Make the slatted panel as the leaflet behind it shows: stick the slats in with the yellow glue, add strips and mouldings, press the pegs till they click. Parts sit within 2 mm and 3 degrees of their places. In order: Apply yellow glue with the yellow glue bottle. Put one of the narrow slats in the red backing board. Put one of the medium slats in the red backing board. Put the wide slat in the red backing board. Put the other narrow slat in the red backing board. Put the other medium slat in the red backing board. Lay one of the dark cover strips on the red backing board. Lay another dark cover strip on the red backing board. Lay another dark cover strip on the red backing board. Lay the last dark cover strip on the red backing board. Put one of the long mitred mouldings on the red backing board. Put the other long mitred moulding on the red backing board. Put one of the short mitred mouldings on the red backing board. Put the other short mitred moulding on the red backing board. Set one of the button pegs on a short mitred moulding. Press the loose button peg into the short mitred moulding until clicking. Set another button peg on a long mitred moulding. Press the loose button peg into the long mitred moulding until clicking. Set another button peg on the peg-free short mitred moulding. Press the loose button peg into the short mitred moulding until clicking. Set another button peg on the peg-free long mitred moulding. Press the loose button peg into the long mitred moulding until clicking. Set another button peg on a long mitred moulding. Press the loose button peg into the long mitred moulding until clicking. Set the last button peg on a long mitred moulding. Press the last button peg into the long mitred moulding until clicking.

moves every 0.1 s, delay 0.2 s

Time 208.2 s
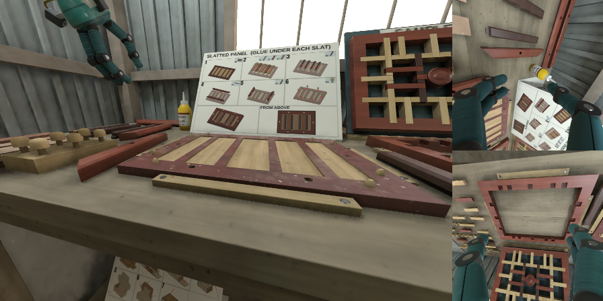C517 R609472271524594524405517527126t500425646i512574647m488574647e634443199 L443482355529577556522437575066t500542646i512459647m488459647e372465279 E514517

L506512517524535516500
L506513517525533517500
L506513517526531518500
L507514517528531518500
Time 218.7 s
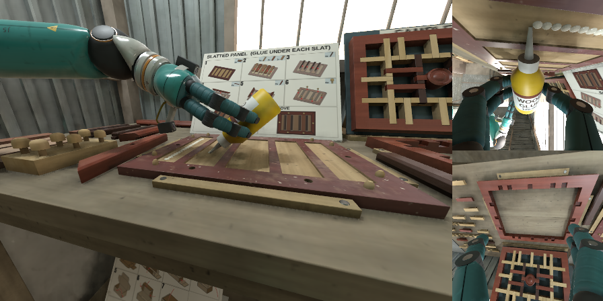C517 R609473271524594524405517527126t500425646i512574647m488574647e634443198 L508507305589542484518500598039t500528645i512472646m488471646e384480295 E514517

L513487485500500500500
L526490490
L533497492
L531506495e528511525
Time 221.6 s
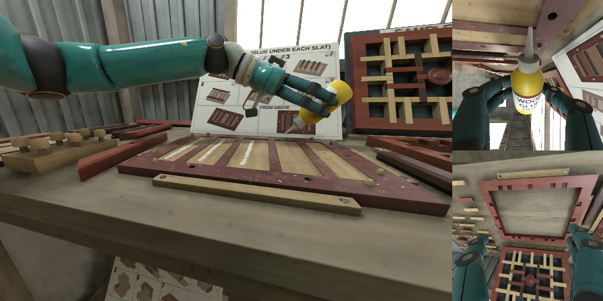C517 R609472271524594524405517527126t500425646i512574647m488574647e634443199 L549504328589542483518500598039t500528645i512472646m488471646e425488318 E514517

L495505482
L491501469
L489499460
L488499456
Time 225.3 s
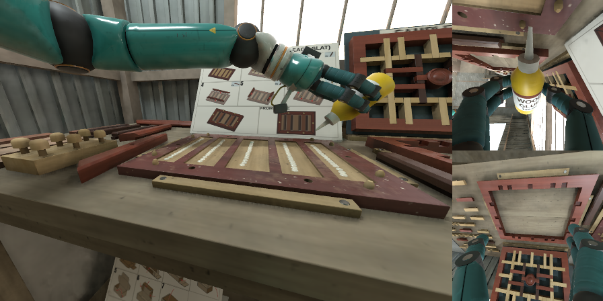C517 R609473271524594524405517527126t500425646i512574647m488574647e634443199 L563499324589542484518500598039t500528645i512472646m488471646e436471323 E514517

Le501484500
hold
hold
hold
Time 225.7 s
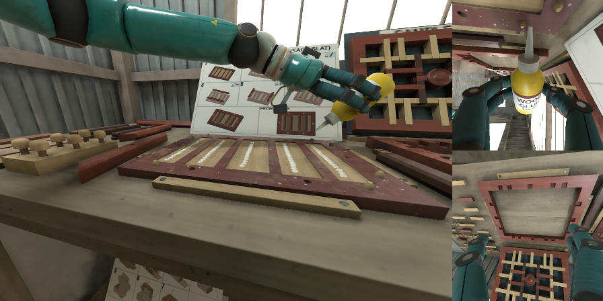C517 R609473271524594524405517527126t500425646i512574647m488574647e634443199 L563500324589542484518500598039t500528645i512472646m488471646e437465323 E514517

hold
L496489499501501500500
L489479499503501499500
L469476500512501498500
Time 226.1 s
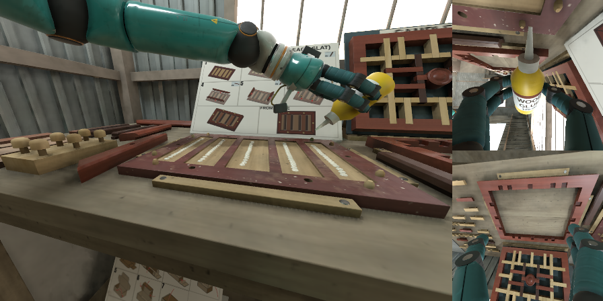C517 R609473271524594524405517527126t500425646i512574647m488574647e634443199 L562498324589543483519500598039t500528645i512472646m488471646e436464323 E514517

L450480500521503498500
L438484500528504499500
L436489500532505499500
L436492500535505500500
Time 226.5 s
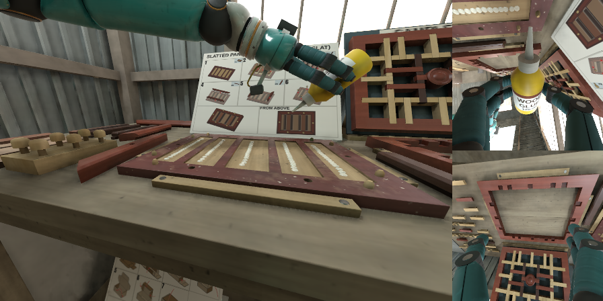C517 R609473271524594524405517527126t500425646i512574647m488574647e634443198 L544489324590544492521472594039t500528645i512472646m488471646e417455317 E514517

L436494502537506502500
L437493506539506504500
L437494512540506506500
L440494521541507508500
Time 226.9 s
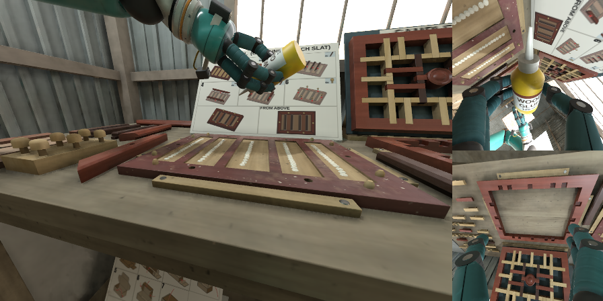C517 R609473271524594524405517527126t500425646i512574647m488574647e634443198 L516486326589544510528429564039t500528645i512472646m488471646e392451301 E514517

L445493529542507510500
L451493537542507512500
L455493544541507514500
L462493550540506515500
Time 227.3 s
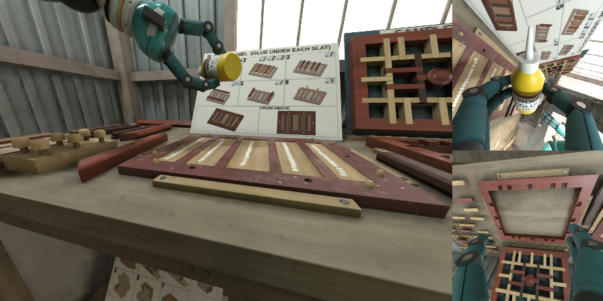C517 R609473271524594524405517527126t500425646i512574647m488574647e634443198 L492483338585544529543410509039t500528645i512472646m488471646e378449284 E514517

L467494553539506517500
L471497556537505519500
L473502557536504519500
L475512556533504520500
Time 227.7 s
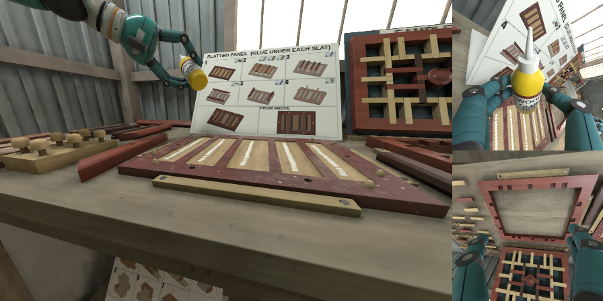C517 R609473271524594524405517527126t500425646i512574647m488574647e634443199 L477481362578542546561433457039t500528645i512472646m488471646e377450283 E514517

L477523552530504520500
L482535542526503518500
L487544529522502516500
L492541516517501513500
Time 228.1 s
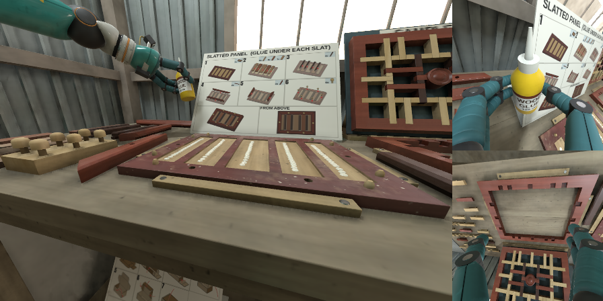C517 R609473271524594524405517527126t500425646i512574647m488574647e634443199 L468490384570538560570477433039t500528645i512472646m488471646e380457290 E514517

Re499500500 L496533507511500509500e506502507
L499521503506500505500e505497505
L500513501503500502500e503499503
L499508500
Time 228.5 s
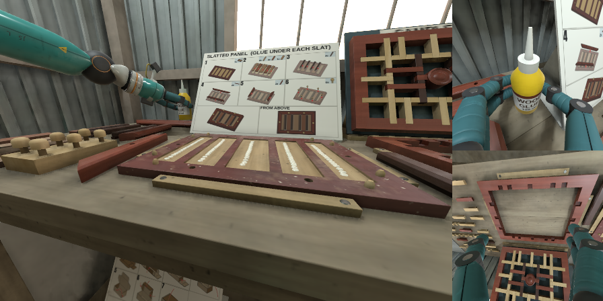C517 R609473271524594524405517527126t500425646i512574647m488574647e634443199 L466504388566536566571499429039t500528645i512472646m488471646e382460294 E514517

hold
L500500500
hold
hold
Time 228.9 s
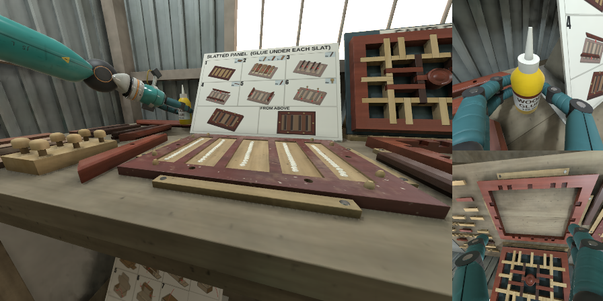C517 R609473271524594524405517527126t500425646i512574647m488574647e634443198 L466506388566536566571500429039t500528645i512472646m488471646e383460294 E514517

Lt500491498m500509498
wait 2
Re500501500 L500507499e507485505
L500514499e509486506
L500513500501499501500
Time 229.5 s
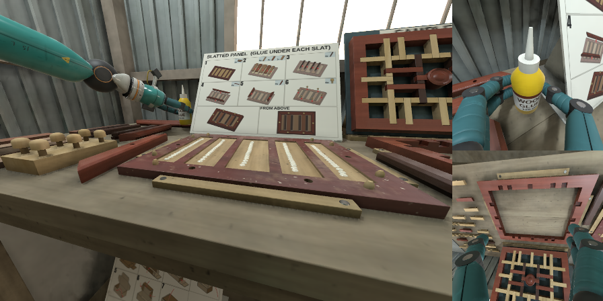C517 R609473271524594524405517527126t500425646i512574647m488574647e634443198 L466507388566536566571500429040t500528645i512472646m488471646e384458295 E514517

L499512500
L499506500
L500503500
L500501500
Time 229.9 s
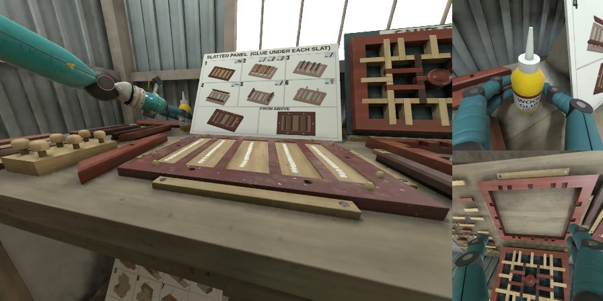C517 R609473271524594524405517527126t500425646i512574647m488574647e634443198 L466512388565536567571501430040t500528645i512472646m488471646e386457297 E514517

L500501500
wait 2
Lt500495499i500504499m500504499
Lt500501500i500501500m500501500
Lt500502500i500498500m500499500
L500501500t500503500i500497500m500497500
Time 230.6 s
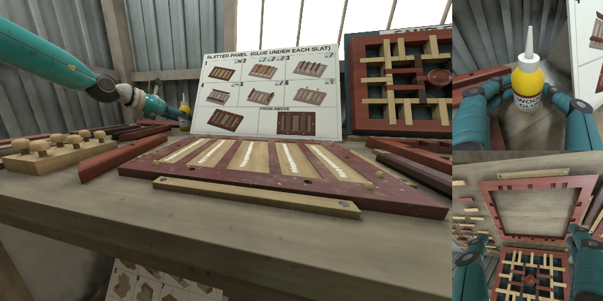C517 R609473271524594524405517527126t500425646i512574647m488574647e634443199 L466513388565536567572501430041t500529646i512472646m488471646e386457297 E514517

Lt500503500i500496500m500496500
Lt500508500i500493500m500492500
Lt500510500i500490500m500491500
Lm500492500
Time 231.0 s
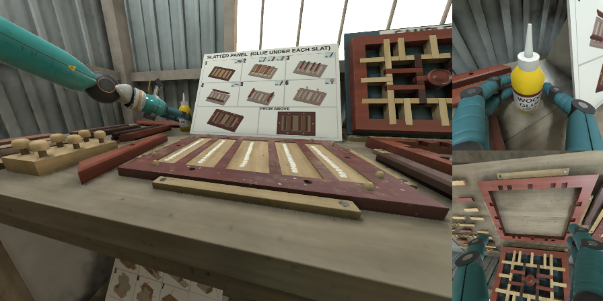C517 R609473271524594524405517527126t500425646i512574647m488574647e634443198 L466513388565536567571501430050t500534646i512467646m488467646e386457297 E514517

hold
Lt500502500
hold
hold
L492493492498499499500
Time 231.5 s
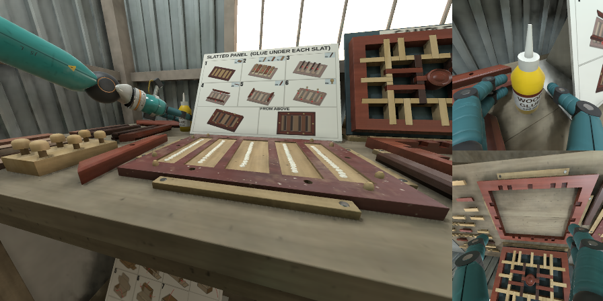C517 R609473271524594524405517527126t500425646i512574647m488574647e634443198 L466513388565536567571501430065t500542646i512459646m488459646e386457297 E514517

L484486484495498497500
Re500500500 L480484481489495494500e480497474
Re500499500 L479488481482492491500e481500474
L479488482478490489500e484495476
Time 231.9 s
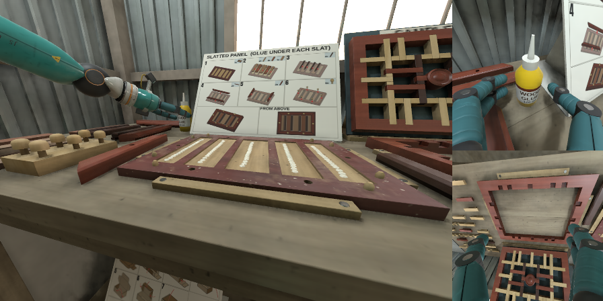C517 R609473271524594525405517527126t500425646i512574647m488574647e634443199 L460508383564539567574492433066t500542646i512459646m488459646e380455290 E514517

L477487480475487487500e487488475
L473488477470483485500
L470490476466479484500
L471492478466477484500
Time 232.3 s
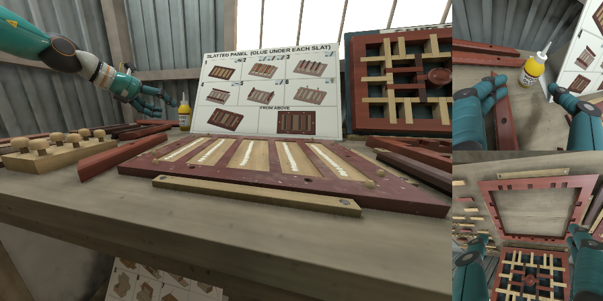C517 R609473271524594524405517527126t500425646i512574647m488574647e634442198 L449504374559552562580456459066t500542646i512459646m488459646e374450279 E514517

L472494480467475485500
L471495481467473486500
L471495482468471487500
L472497482470469488500
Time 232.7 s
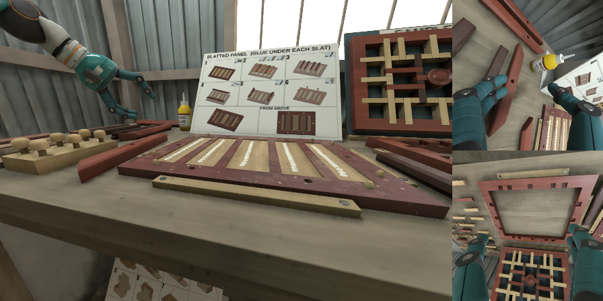C517 R609473271524594524405517527126t500425646i512574647m488574647e634442198 L436501365552568552572433517066t500542646i512459646m488459646e372444270 E514517

L473497483471468490500
L473498483471466491500e499497493
L473498483473465492500
L473499484475464493500
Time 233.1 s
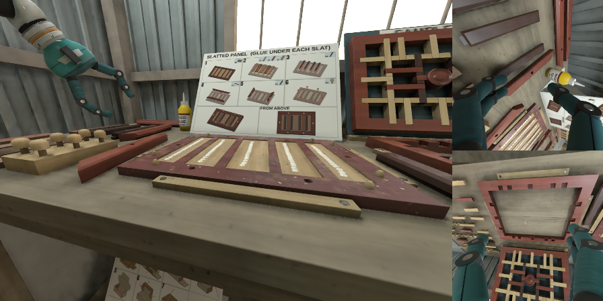C517 R609473271524594524405517527126t500425646i512574647m488574647e634442198 L424500357541582541539444573066t500542646i512459646m488459646e371441265 E514517

L472499483475463495500
L472499483476462496500
L471499483478461498500
L471500482480460499500
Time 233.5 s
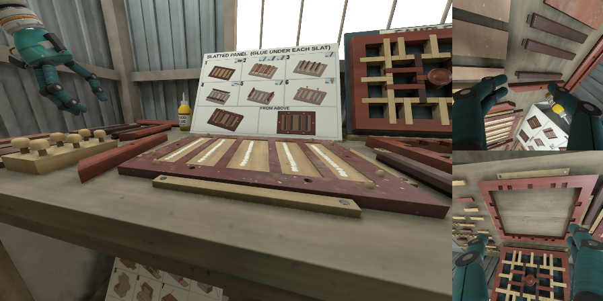C517 R609473271524594524405517527126t500425646i512574647m488574647e634442198 L412500350529592527488475596066t500542646i512459646m488459646e372439262 E514517

L470500481481459501500e500498496
L469501480482459502500
L467503480484460504500
L466505480486461505500
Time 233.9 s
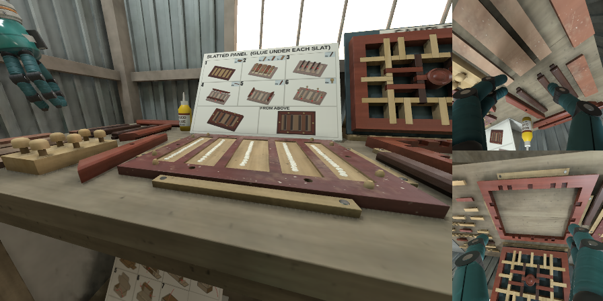C517 R609473271524594524405517527126t500425646i512574647m488574647e634442198 L398500341516598513434500575066t500542646i512459646m488459646e372437260 E514517

L470507481489466505500
L476509484492474505500
L484510490495483504500
L492511496497491503500
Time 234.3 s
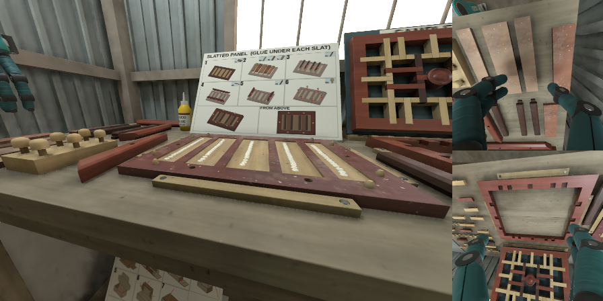C517 R609473271524594524405517527126t500425646i512574647m488574647e634442198 L385503333504600502406504534066t500542646i512459646m488459646e373434258 E514517

L497509499499496501500
L500505500
L500502500
hold
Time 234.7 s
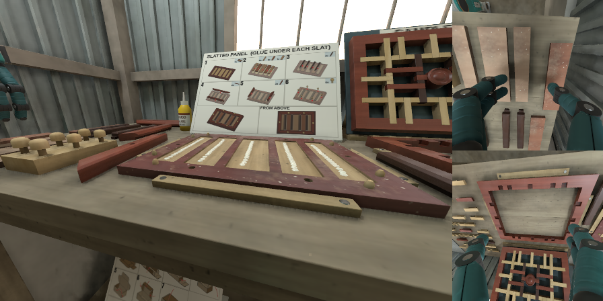C517 R609473271524594524405517527126t500425646i512574647m488574647e634442198 L383506332502600499403502525066t500542646i512459646m488459646e373434259 E514517

hold
L501502499t500499500i500501500m500501500
L503512496500499501500t500491500i500509500m500509500
L505524493500498501500t500488500i500512500m500512500e498502499
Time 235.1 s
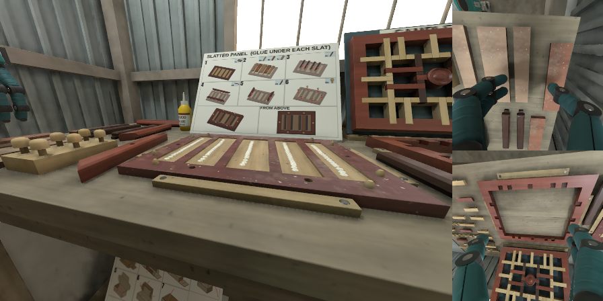C517 R609473271524594524405517527126t500425646i512574647m488574647e634442198 L383507332502600499403502526066t500542646i512459646m488459646e373434259 E514517

L505529494t500498500i500502500m500502500
L503527497t500494499i500505500m500505500
L501518498t500499500i500501500m500501500
L500508499t500494499i500504500m500504500
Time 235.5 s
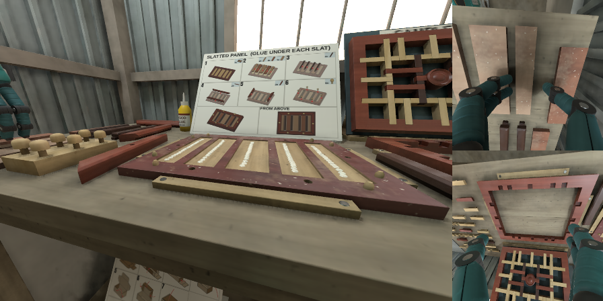C517 R609473271524594524405517527126t500425646i512574647m488574647e634442198 L385518330502600499403502524050t500534646i512467646m488467646e372435259 E514517

L498503500t500492498i500506499m500506499
L497502501t500489498i500507499m500507499
L495501502i500507499m500507499
L494500502t500505502i500498501m500498501
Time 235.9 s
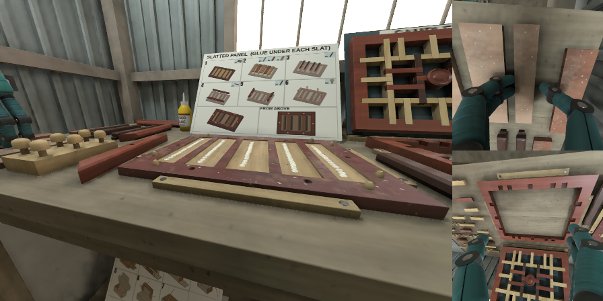C517 R609473271524594524405517527126t500425646i512574647m488574647e634442198 L384520330502600499403502524034t500525644i512474646m488474646e372436260 E514517

L494500501t500508502i500496501m500496501
L495500501t500508502i500496501m500496501
L499497500t500503500
L503493499
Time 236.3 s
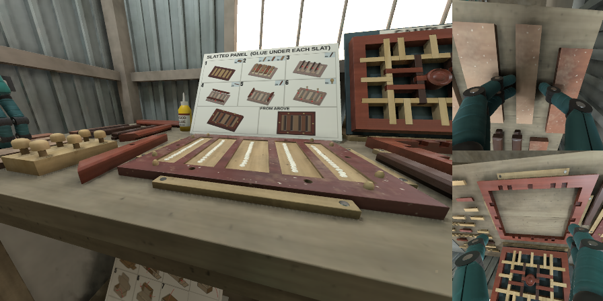C517 R609473271524594524405517527126t500425646i512574647m488574647e634442198 L382520330502600499403502524041t500529646i512472647m488472646e372436260 E514517

L504487499t500499500
L502483500
L500488500
L500496500
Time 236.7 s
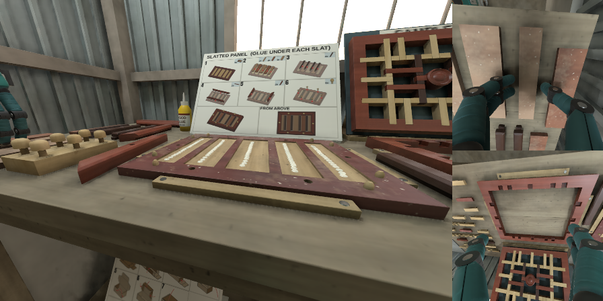C517 R609473271524594524405517527126t500425646i512574647m488574647e634442198 L383515330501600500403501524041t500530646i512471647m488471647e373435259 E514517

hold
hold
hold
L499508501t500501500
L499516501500499499500
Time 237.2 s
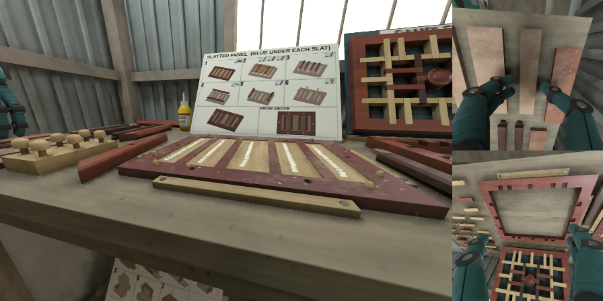C517 R609473271524594524405517527126t500425646i512574647m488574647e634442198 L383514330501600500403502524041t500529646i512471647m488471647e373434259 E514517

L499516501
L500511500500500500500
L500507500
L500504500
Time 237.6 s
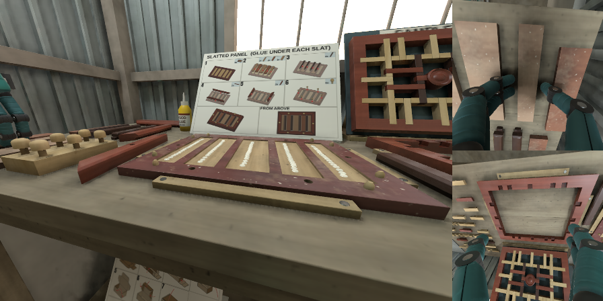C517 R609473271524594524405517527126t500425646i512574647m488574647e634442198 L382520330502600499403502523042t500530646i512471647m488471647e373436260 E514517

L500502500
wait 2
Lt500495500i500505500m500505500
hold
Li500505500m500505500
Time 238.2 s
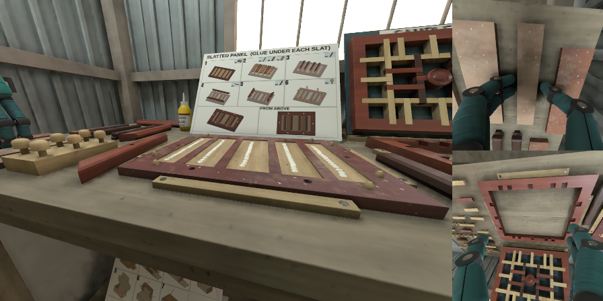C517 R609473271524594524405517527126t500425646i512574647m488574647e634442198 L382521330502600500403502523040t500529645i512472647m488472647e372436261 E514517

Lt500495500i500505500m500505500
Lt500495500i500505500m500505500
Lt500498500i500505500m500505500
Lt500496499i500502499m500502499
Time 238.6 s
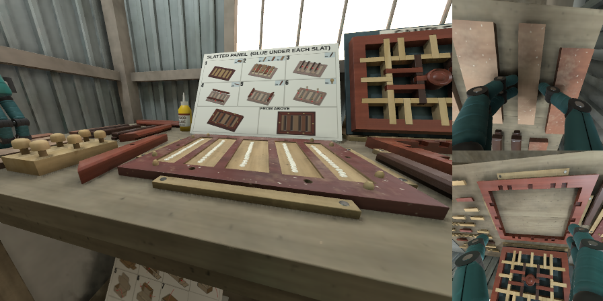C517 R609473271524594524405517527126t500425646i512574647m488574647e634442198 L382521330501600500403501523031t500526646i512478647m488478647e372436261 E514517

Lt500492497i500504498m500504498
Lt500487496i500507497m500507497
hold
Li500508498m500508498
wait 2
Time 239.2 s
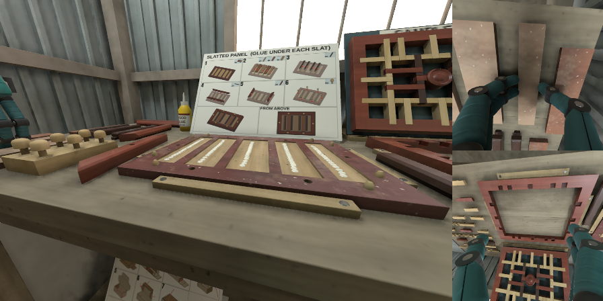C517 R609473271524594524405517527126t500425646i512574647m488574647e634442198 L382521330501600500403502523029t500525645i512479646m488479646e372436261 E514517

L502489500
L506476500
L519465501e500498495
L536462503e499502500
L551470505e499507510
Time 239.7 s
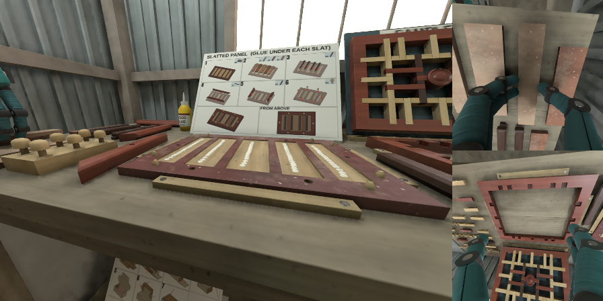C517 R609473271524594524405517527126t500425646i512574647m488574647e634442198 L386512330502600499403502523029t500525645i512478646m488479646e373435259 E514517

L559482505
L563492505
L563498505
L563501505500501500500
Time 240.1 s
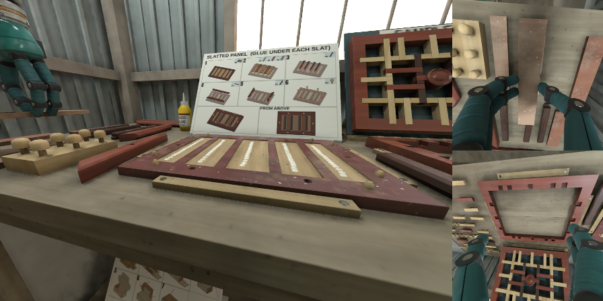C517 R609473271524594524405517527126t500425646i512574647m488574647e634442198 L410503332502600499403502524029t500525645i512478646m488478646e373439267 E514517

L563503505
L564503504e521534551
L564503502e528530550
L564503499e535526548
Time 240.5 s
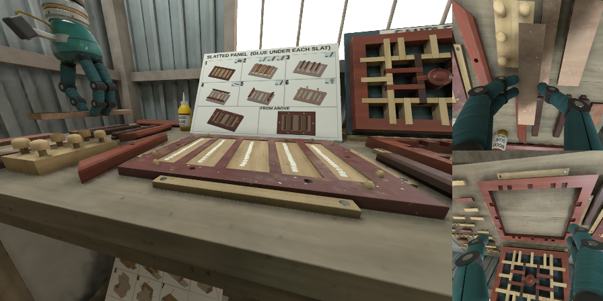C517 R609473271524594524405517527126t500425646i512574647m488574647e634442198 L437504334501600500403501525029t500525645i512478646m488478646e379454287 E514517

L564503496e539520544
L563503494e543517540
L563503492500501499500e547504535
L563504489e548497530
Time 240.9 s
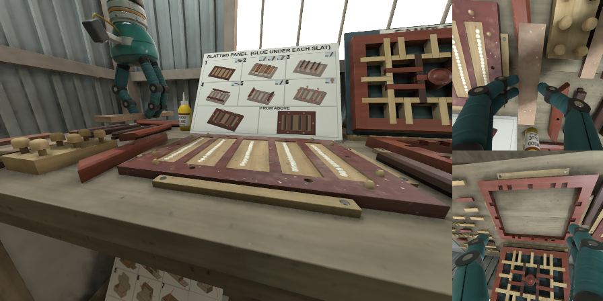C517 R609473271524594524405517527126t500425646i512574647m488574647e634442198 L465505332501600500403501525029t500525645i512478646m488478646e396463307 E514517

L562502486e551493526
L561502483e552496522
L559502482e552498518
L548502485e545495512
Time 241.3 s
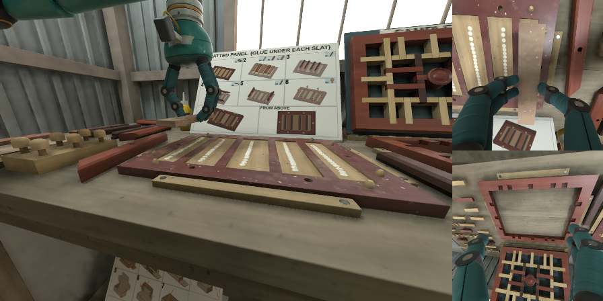C517 R609473271524594524405517527126t500425646i512574647m488574647e634442198 L492506326501600499403501526029t500525645i512478646m488478646e417462318 E514517

L536502488e535492507
L530501489500501500500e527491504
L531501488e528470500
L536501487500501499500e533448493
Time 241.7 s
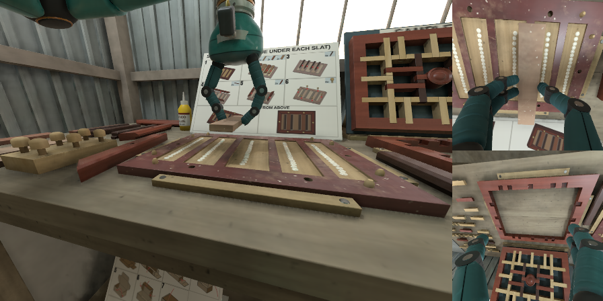C517 R609472271524594524405517527126t500425646i512574647m488574647e634442199 L509506320501600499403501526029t500525645i512478646m488478646e434458322 E514517

L539502486e538444488
L542503485e545457486
L546503484e551468484
L547507484e551483485
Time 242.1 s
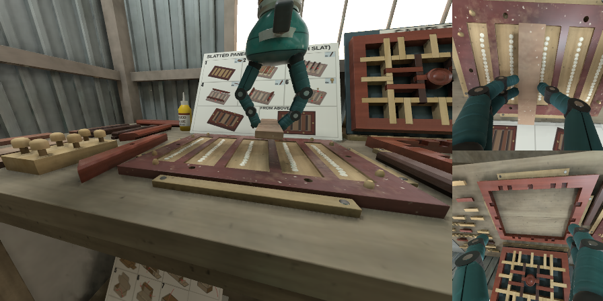C517 R609473271524594524405517527126t500425646i512574647m488574647e634442198 L525508314501600500404501527029t500525645i512478646m488478646e451438318 E514517

L540507486e543492487
L528509490e530497490
L515508494e517499494
L506507497e508501498
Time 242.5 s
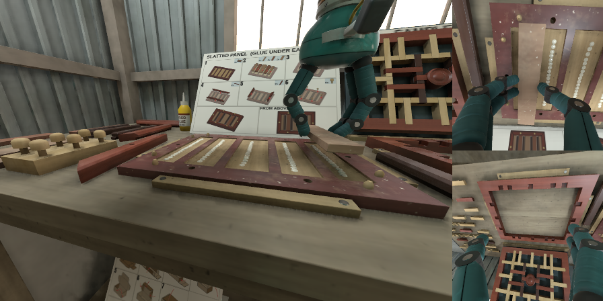C517 R609473271524594524405517527126t500425646i512574647m488574647e634442198 L542511308500600500404500527029t500525645i512478646m488478646e469433312 E514517

L502505500e503498498
L501504500e502497498
Le501499499
hold
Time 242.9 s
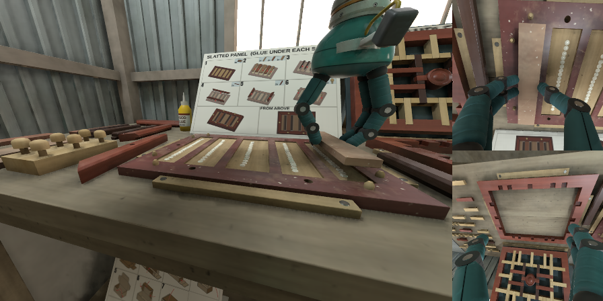C517 R609473271524594524405517527126t500425646i512574647m488574647e634442198 L544514308501600500404501527029t500525645i512478646m488478646e472432311 E514517

hold
hold
hold
L498504500e500498499
L497508500499499500500e501498499
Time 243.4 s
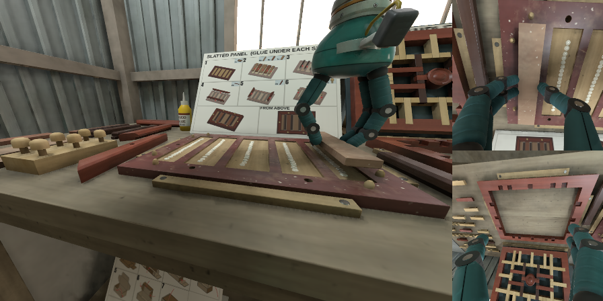C517 R609473271524594524405517527126t500425646i512574647m488574647e634442198 L544514307501600500404501527029t500525645i512478646m488478646e471432311 E514517

L498506500
L500504500500499500500
hold
hold
